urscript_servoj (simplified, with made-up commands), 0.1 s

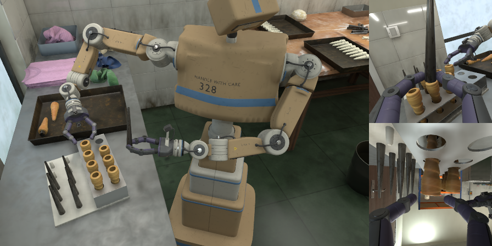R joints 49 104 -96 96 27 44 -12, 357 -493 144, 73 60 -32, -63 78 1, 46, tips 0 -32 146, 0 31 146. L joints 47 -10 -74 70 -2 4 118, 385 -280 189, 23 -97 9, -94 -25 -22, 15, tips 0 16 146, 0 -16 146. Torso joints 494. Base. Camera 1025 70 863, -75 -19 -63, -24 97 0
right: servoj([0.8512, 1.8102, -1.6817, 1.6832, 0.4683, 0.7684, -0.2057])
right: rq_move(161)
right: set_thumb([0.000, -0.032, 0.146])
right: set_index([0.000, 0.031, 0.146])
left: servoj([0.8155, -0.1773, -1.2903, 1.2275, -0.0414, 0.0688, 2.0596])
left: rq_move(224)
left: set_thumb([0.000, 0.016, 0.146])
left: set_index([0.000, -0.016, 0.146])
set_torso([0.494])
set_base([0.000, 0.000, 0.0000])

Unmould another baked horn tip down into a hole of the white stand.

right: servoj([0.8692, 1.8719, -1.6373, 1.7351, 0.4407, 0.7909, -0.1532])
right: rq_move(164)
right: set_thumb([0.000, -0.031, 0.146])
right: set_index([0.000, 0.031, 0.147])
left: servoj([0.8155, -0.1774, -1.3183, 1.2171, -0.0090, 0.0884, 2.1433])
left: rq_move(255)
left: set_thumb([0.000, 0.009, 0.144])
left: set_index([0.000, -0.007, 0.143])
set_base([0.000, 0.000, 0.0001])
